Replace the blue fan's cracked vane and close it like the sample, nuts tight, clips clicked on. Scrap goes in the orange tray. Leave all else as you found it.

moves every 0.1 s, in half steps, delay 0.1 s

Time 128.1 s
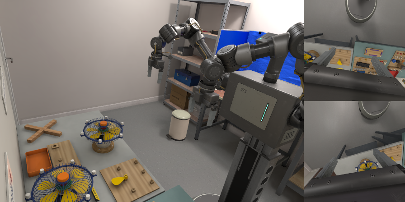C524 R512598542500600500549500413110e559523583 L561602441500600500549500413110e625509422

hold
B500500498
B502500491
B504500481
B505500471
R499502504 L498500503 B507500463
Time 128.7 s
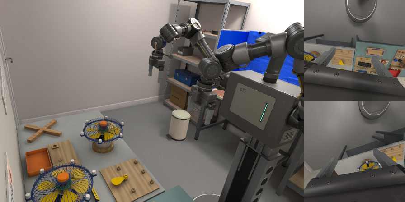C524 R513598551500600500544500410110e562523588 L557602446500600500544500410110e620509423

B509500455
B510500447
B511499439
B512499433
L500500503 B514499428
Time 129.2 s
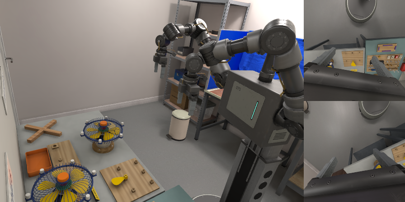C524 R522598576500600500525500403110e579523604 L545602466500600500526500403110e602509431

R500500503 B514499425
B515499421
B516499419
R503498500 B516499417
B516499416
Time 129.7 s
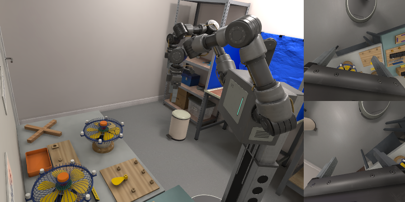C524 R545598611500600500496500400110e607523621 L534602498500600500497500400110e578510449

B515499417
B515499419
B515499422
B514499427
B513499432
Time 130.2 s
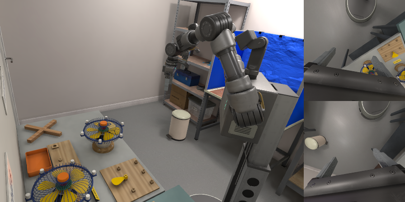C524 R576598637500600500467500405110e639523629 L533602533500600500468500405110e561510472

B512499438
B511499444
B509499452
R498500499 B507499461
B506499470
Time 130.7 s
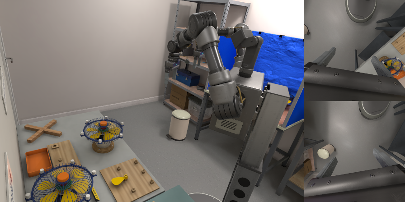C524 R603599650500600500448500414110e661523629 L539602557500600500449500414110e554510490

L498500496 B504499479
R497498498 B502499487
R497498498 L498500496 B502499496
B507500500
B515500501
